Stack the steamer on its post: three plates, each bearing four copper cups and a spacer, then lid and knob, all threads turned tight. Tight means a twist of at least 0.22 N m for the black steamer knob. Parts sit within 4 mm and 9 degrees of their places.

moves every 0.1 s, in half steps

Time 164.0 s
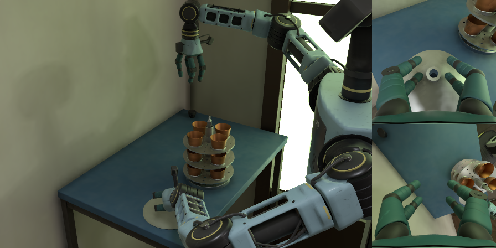C526 R505628606500600500551500414050t519467631i519533631m481532631r481468631e579585589 L491693517478557579596500526046t519531631i519469631m481469631r481531631e517636402

Lm500510500r500490500
Lm500510500r500490500
Lm500507500r500493500
Lm500505500
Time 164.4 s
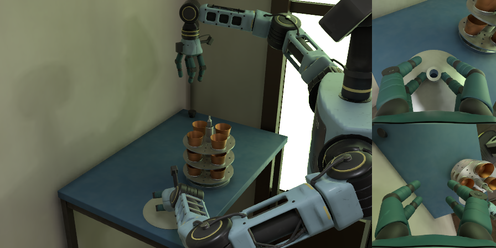C526 R505628606500600500551500414050t519467631i519533631m481532631r481468631e579585589 L491693517478557579596500526046t519531631i519469631m481478632r481521632e517636402

Lm500508499r500495499
Lm500511499r500493499
Lm500512498r500490498
Lm500513497r500488497
Lm500513496r500486496
Lm500511496r500485495
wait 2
L501466498
L502432501
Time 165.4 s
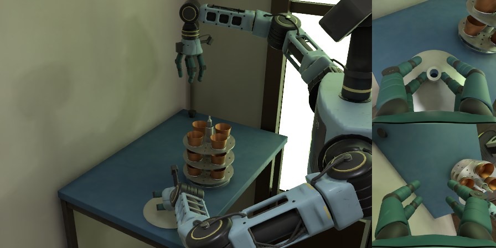C526 R505628606500600500551500414050t519467631i519533631m481532631r481468631e579585589 L491691517478557579596500526046t519531631i519469631m481480632r481520632e517636402

L503392503500502500500
L508370507500504500500e473418494
R503496497 L513358512500506500500e473408500
L517354520501510498500e475400505
